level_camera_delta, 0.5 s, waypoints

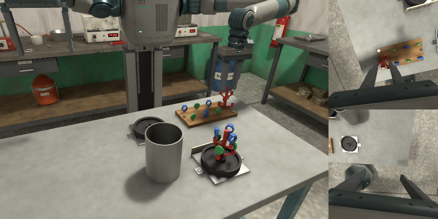R -356 182 655, 0 100 0, -95 0 -32, 128. L 274 362 810, 0 100 0, -95 0 -32, 42. Base. Camera 480, 1 51 86, 100 -2 0

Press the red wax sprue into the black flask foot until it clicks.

R500500500500500500500 L500507501500499500500 B500500500
